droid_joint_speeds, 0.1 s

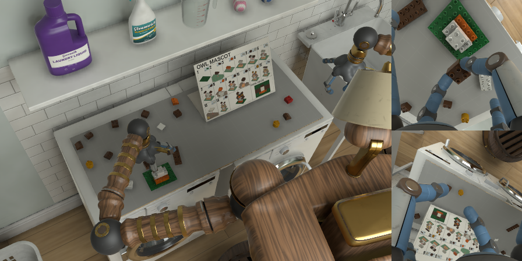R joints 70 101 -78 125 106 -94 -34, 531 -318 384, 0 0 -100, 0 100 0, 44, tips 0 -32 179, 146 0 158, 0 32 179, -146 0 158. L joints 91 76 -98 118 78 -84 45, 510 486 126, 4 -10 -99, -96 -29 -1, 25, tips 0 21 178, 118 0 176, 0 -23 178, -116 0 176. Torso joints 408. Base. Camera -360 587 1674, 53 -18 -83, -25 -97 5

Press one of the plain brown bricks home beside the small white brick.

[0.00, -0.01, -0.01, 0.00, -0.01, 0.00, 0.00, 0.78, 0.000, 0.000, 0.000, 0.000, 0.000, 0.000, 0.000, 0.000, 0.000, 0.000, 0.000, 0.000, 0.09, -0.10, -0.20, 0.06, -0.18, 0.08, -0.11, 0.95, 0.000, 0.000, 0.000, -0.013, 0.000, 0.007, 0.000, 0.000, 0.000, 0.000, 0.000, 0.000, 0.004, 0.000, 0.000, 0.00]
